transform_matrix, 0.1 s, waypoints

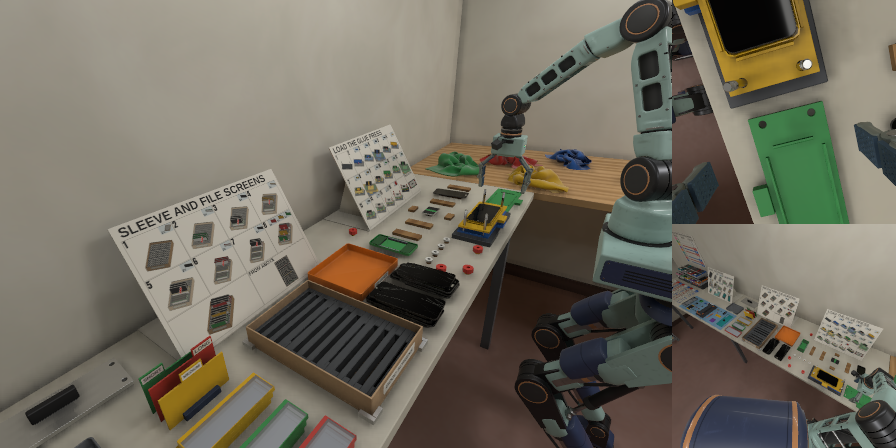R 403 -190 903, 1 1 -100, 100 -1 0, 126. Base. Camera 159 1088 1360, 55 -71 -44, -80 -59 -5
matrix: 0.006 1.000 0.005 0.403 1.000 -0.006 0.008 -0.190 0.008 0.005 -1.000 0.903; gripper: 0.126
base: 0.000 0.000 0.000

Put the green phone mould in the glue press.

matrix: -0.017 1.000 0.005 0.400 1.000 0.017 0.004 -0.271 0.004 0.005 -1.000 0.885
